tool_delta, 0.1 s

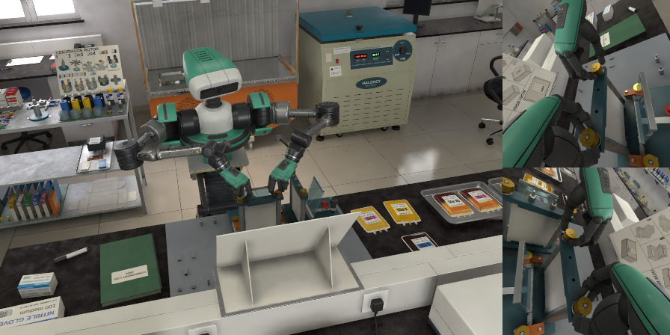R -82 961 1350, -1 100 0, 91 1 -41, 27, tips 15 26 125, 24 68 125, 6 68 125, -10 43 56, -22 42 51. L 66 962 1380, 0 100 1, 75 -1 67, 26, tips 16 -26 124, 24 -68 125, 6 -67 125, -10 -42 56, -22 -41 51. Base. Camera 1187, -2 52 85, 100 4 0

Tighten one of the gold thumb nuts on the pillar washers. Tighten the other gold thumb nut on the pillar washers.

R499501500499500445501t500500500i500500500m500501500r500498506l500499503 L500500500501500446501t499501500i500500500m500499500r500501503l500501503 B500500500
